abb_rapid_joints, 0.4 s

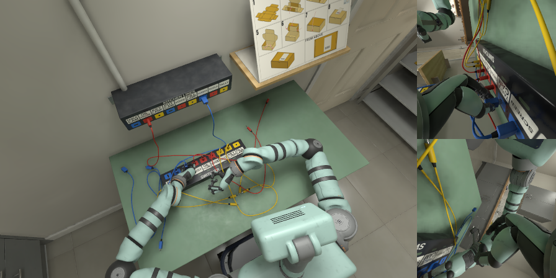R joints 92 47 -52 114 -94 46 89, 481 96 970, 56 66 -50, -76 65 0, 13, tips 14 21 91, 14 57 92, 5 36 62. L joints 94 81 -77 117 -121 24 148, 615 153 881, 75 -3 -66, -2 100 -7, 5, tips 10 -31 104, 18 -47 105, 7 -50 104. Torso joints 108. Base. Camera 249 180 1806, 43 -18 -88, -43 -90 -3
T_ROB_R: MoveAbsJ [92.5,47.0,-52.2,114.3,-94.2,46.4,89.4], vmax, fine, tool0;
T_ROB_R: g_MoveTo 12.9;
T_ROB_R: Set_thumb [14.1,21.5,90.6];
T_ROB_R: Set_index [14.4,57.5,91.8];
T_ROB_R: Set_middle [5.5,36.5,62.1];
T_ROB_L: MoveAbsJ [94.2,81.0,-77.3,116.7,-121.3,24.5,147.9], vmax, fine, tool0;
T_ROB_L: g_MoveTo 5.1;
T_ROB_L: Set_thumb [9.8,-30.8,103.7];
T_ROB_L: Set_index [17.7,-47.1,105.2];
T_ROB_L: Set_middle [7.1,-49.9,104.4];
Set_torso [108.3];
Set_base [0.0,0.0,0.0];

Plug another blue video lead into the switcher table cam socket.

T_ROB_R: MoveAbsJ [92.5,47.0,-52.2,114.3,-94.2,46.5,89.4], vmax, fine, tool0;
T_ROB_R: g_MoveTo 13.2;
T_ROB_R: Set_thumb [14.2,21.5,90.6];
T_ROB_R: Set_index [14.3,57.9,91.6];
T_ROB_R: Set_middle [5.5,36.5,61.6];
T_ROB_L: MoveAbsJ [94.1,80.9,-77.5,116.6,-121.4,24.5,147.8], vmax, fine, tool0;
T_ROB_L: g_MoveTo 0.0;
T_ROB_L: Set_thumb [19.9,-71.3,75.9];
T_ROB_L: Set_index [15.8,-18.3,87.2];
T_ROB_L: Set_middle [4.4,-35.0,95.7];
Set_base [0.0,0.1,0.0];
